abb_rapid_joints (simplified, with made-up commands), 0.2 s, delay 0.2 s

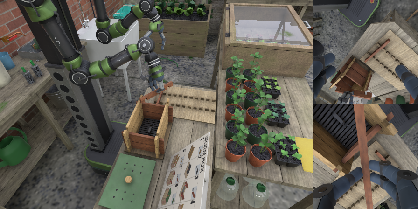R joints -21 2 113 -31 -93 -128, 479 -116 228, -4 4 -100, -78 62 6, 7, tips 0 -12 145, 12 12 146, -12 12 146. L joints 3 -10 139 0 -101 -144, 384 183 303, -8 -39 -92, 82 50 -28, 100, tips 0 59 146, 12 -58 147, -12 -58 147. Torso joints 837. Base. Camera 697 -822 864, -21 67 -71, 97 26 -4
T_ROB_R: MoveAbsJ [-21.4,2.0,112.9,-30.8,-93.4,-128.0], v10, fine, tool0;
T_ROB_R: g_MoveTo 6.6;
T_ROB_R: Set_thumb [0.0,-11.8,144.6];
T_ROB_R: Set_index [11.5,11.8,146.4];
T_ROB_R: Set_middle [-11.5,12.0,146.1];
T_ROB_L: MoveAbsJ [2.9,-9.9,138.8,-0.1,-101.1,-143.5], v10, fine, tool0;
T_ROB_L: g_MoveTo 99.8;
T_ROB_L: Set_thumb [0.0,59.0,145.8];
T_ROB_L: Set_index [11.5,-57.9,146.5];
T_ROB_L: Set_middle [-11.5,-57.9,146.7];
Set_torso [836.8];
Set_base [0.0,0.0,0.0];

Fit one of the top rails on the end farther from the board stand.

T_ROB_R: MoveAbsJ [-6.0,1.6,116.0,-34.8,-101.6,-121.4], v400, fine, tool0;
T_ROB_R: g_MoveTo 0.0;
T_ROB_R: Set_thumb [0.0,2.7,137.8];
T_ROB_R: Set_index [11.5,-0.6,141.6];
T_ROB_R: Set_middle [-11.5,0.3,141.4];
T_ROB_L: MoveAbsJ [2.8,-9.9,138.8,-0.2,-101.1,-143.5], v10, fine, tool0;
T_ROB_L: Set_thumb [0.0,59.3,145.8];
T_ROB_L: Set_index [11.5,-58.2,146.8];
T_ROB_L: Set_middle [-11.5,-57.8,147.1];
Set_base [0.1,0.2,0.0];
